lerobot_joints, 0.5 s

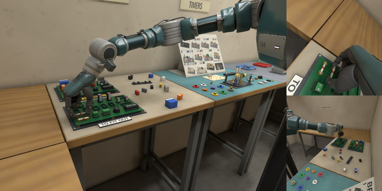R joints 74 16 -88 66 68 -48 15, 660 57 881, -5 -4 -100, 78 63 -6, 17, tips 15 25 125, 15 70 126, 7 43 74, -10 40 65, -22 39 59. Torso joints 732. Base. Camera 398 572 1178, 9 -92 -38, -99 -12 5
{"j1.pos": 73.6, "j2.pos": 16.4, "j3.pos": -88.3, "j4.pos": 66.0, "j5.pos": 68.4, "j6.pos": -48.3, "j7.pos": 15.1, "grip.pos": 17, "thumb_x.pos": 15.4, "thumb_y.pos": 24.8, "thumb_z.pos": 124.7, "index_x.pos": 15.4, "index_y.pos": 69.5, "index_z.pos": 125.6, "middle_x.pos": 6.6, "middle_y.pos": 43.3, "middle_z.pos": 73.6, "ring_x.pos": -9.7, "ring_y.pos": 40.1, "ring_z.pos": 64.9, "little_x.pos": -21.6, "little_y.pos": 39.3, "little_z.pos": 58.9, "t1.pos": 731.8, "forward.pos": 0.0, "left.pos": 0.0, "turn_left.pos": 0.0}

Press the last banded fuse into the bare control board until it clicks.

{"j1.pos": 73.6, "j2.pos": 16.4, "j3.pos": -88.3, "j4.pos": 65.8, "j5.pos": 68.5, "j6.pos": -48.3, "j7.pos": 15.0, "grip.pos": 0, "thumb_x.pos": 15.3, "thumb_y.pos": 35.3, "thumb_z.pos": 122.2, "index_x.pos": 15.8, "index_y.pos": 59.8, "index_z.pos": 123.5, "middle_x.pos": 6.6, "middle_y.pos": 43.4, "middle_z.pos": 68.5, "ring_x.pos": -9.7, "ring_y.pos": 41.0, "ring_z.pos": 61.3, "little_x.pos": -21.0, "little_y.pos": 40.3, "little_z.pos": 55.1, "t1.pos": 731.6, "forward.pos": 0.0, "left.pos": -0.1, "turn_left.pos": 0.0}
